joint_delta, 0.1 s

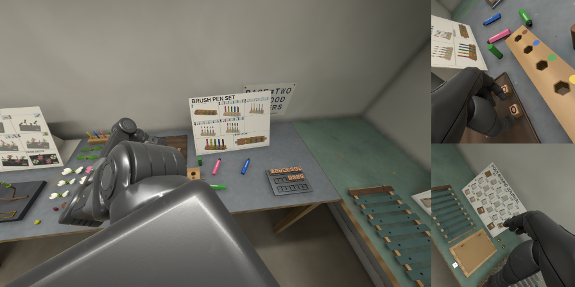R joints -7 119 22 99 109 -62 21, 442 -411 481, 0 0 -100, 100 0 0, 96, tips 15 -12 123, 21 106 124, 4 106 125, -13 107 122, -28 104 102. L joints -42 26 69 91 84 -91 -84, 59 582 57, 0 0 -100, -88 47 0, 15, tips 15 -25 124, 15 -68 125, 7 -43 74, -10 -41 66, -22 -39 59. Torso joints 380. Base. Head 57 48. Camera 31 66 670, 37 55 -75, 83 -55 0

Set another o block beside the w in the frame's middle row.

L502499497497498502497501t500500500i500500500m500500499r500500500l500500500 B500500500
